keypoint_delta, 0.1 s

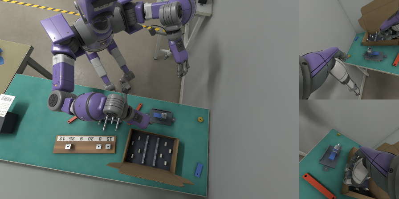R 6 678 116, 0 100 0, 94 0 -35, 11, tips 18 28 107, 18 64 109, 6 44 64, -10 43 55. L 149 553 360, 0 100 0, -57 0 82, 96, tips 15 12 123, 21 -106 124, 4 -106 125, -13 -107 122. Base. Camera 801, 6 94 32, 100 -7 0

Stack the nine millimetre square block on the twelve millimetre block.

R553496517511500495491500506t500508496i501489495m500500500r500500500 L500500500500500500500500500 B500500500
